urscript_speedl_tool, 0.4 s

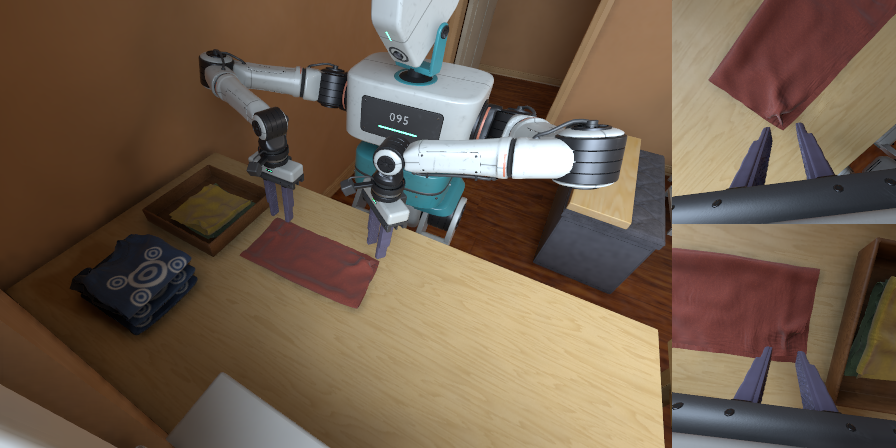R -145 633 670, -1 100 -3, -87 0 50, 37. L 97 629 549, -4 100 -1, -35 -1 94, 37. Base. Camera 690, 0 71 70, 100 0 0

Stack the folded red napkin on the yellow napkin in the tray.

speedl(in_tool([0.000, 0.000, 0.000, 0.00, 0.00, 0.00]), a=5) # right
rq_move(182) # right
speedl(in_tool([0.027, 0.000, 0.017, -0.01, -0.04, 0.06]), a=5) # left
rq_move(211) # left
set_base([0.000, 0.000, 0.000])
